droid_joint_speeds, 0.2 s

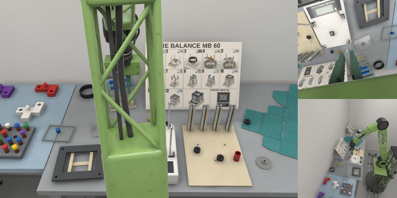R joints -7 13 125 0 42 7, 593 64 248, -1 0 -100, 0 100 0, 15. Torso joints 577. Base. Camera -127 -14 814, 77 0 -64, -1 -100 -1

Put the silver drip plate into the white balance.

[-0.14, 0.28, -0.36, -0.03, 0.09, 0.00, 0.85, -0.001, 0.000, 0.000, 0.00]
